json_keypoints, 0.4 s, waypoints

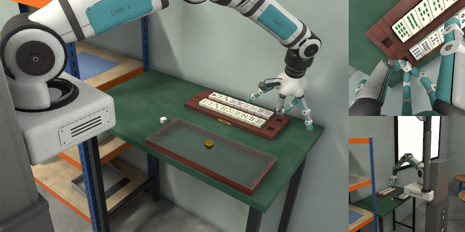R 732 -246 61, 15 16 -98, 98 8 17, 19, tips 0 -17 147, 106 -34 135, 11 15 147, -10 15 147, -105 -35 135. Base. Camera -209 -632 612, 63 58 -52, 68 -73 1
{"arm": {"points": [713.9, -264.7, 178.1, 713.0, -247.2, 57.7, 751.6, -244.1, 64.3], "thumb": [0.0, -16.6, 146.9], "index": [105.9, -34.2, 135.1], "middle": [10.8, 14.7, 146.8], "ring": [-10.5, 14.7, 146.5], "little": [-105.5, -34.8, 134.7]}, "base": [0.0, 0.0, 0.000]}

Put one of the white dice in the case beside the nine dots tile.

{"arm": {"points": [713.7, -266.2, 165.7, 715.2, -248.6, 45.7, 750.2, -245.6, 51.9], "thumb": [0.0, -14.4, 146.0], "index": [105.8, -34.2, 135.2], "middle": [9.9, 13.1, 146.1], "ring": [-9.6, 13.0, 145.8], "little": [-105.5, -34.9, 134.6]}}
